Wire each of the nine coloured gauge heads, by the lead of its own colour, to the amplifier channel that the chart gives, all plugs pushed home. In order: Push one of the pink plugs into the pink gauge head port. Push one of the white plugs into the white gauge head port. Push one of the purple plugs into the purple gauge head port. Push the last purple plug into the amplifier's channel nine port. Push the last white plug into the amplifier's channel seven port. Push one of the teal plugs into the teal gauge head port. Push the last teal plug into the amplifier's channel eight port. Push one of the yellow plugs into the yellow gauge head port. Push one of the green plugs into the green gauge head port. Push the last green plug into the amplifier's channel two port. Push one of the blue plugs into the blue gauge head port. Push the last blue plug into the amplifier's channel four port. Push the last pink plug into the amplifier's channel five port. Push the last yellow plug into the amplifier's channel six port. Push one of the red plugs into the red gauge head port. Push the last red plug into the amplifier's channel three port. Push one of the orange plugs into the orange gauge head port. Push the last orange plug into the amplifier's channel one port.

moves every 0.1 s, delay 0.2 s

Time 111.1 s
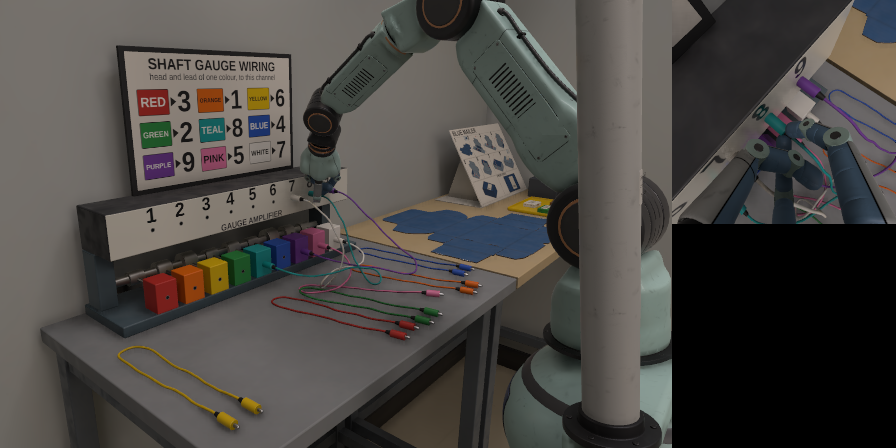C516 R490567550491580560584538461015t500528601i510504643m493503643e547474458

Rt500500498m513499493
hold
Ri503503499m494504501
Ri507504499m493504499
R500500500499500500500i507504499m493504499
Rt500500501i507504499m492505500
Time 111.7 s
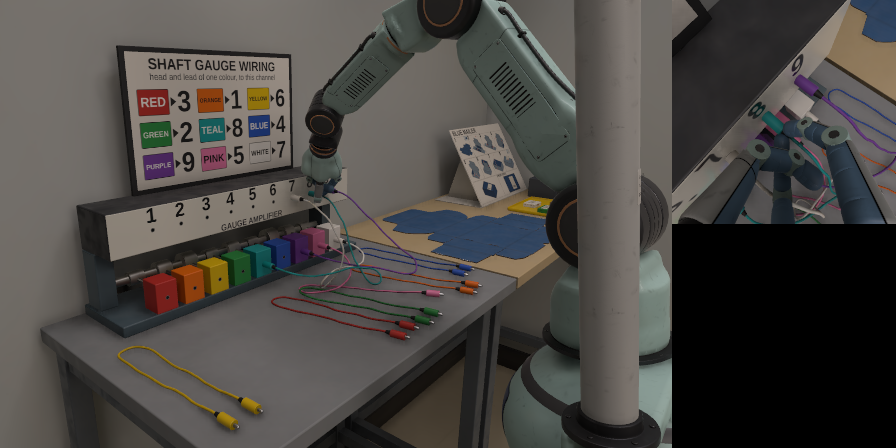C516 R490567550491579560584539461015t500528600i510503643m492502643e547474458

Ri503503502m495504503
R500500500t500500501i499502503m499502503
Rt500500501i496500502m503501502
Rt500500501i497500502m502500502
